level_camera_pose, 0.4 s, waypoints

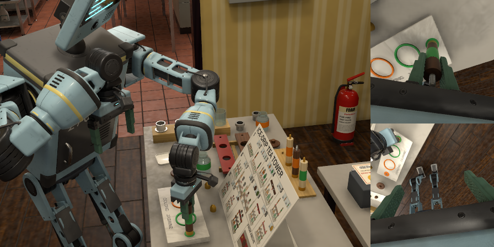R -220 621 1069, 0 100 0, -61 0 -80, 110. L -44 945 1149, 0 100 0, -49 0 -87, 24. Base. Camera 1055, -3 48 88, 100 6 0
R445655517500600500439500420110 L489736537500600500451500413024 B500500500

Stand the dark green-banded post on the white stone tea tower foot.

R445655517500600500439500421110 L489737538500600501403501477014 B499500500
